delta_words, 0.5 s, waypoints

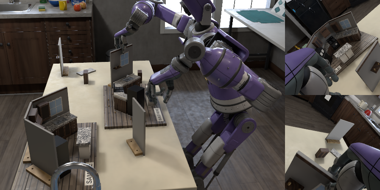R -108 585 1706, 0 100 3, -81 -2 59, 1, tips 15 37 124, 24 54 125, 5 53 125, -10 38 59. L 67 544 1063, 0 100 0, 100 0 -5, 21, tips 15 -29 124, 24 -65 125, 6 -64 125, -10 -40 66. Base. Camera 831, 0 44 90, 100 -1 0

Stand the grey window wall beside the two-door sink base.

R right 2 down 24 near 8 tipaway 0 close 1t502521491i497489495m500489494r500500500 L right 0t500500500i500500500m500500500r500500500 B500500500
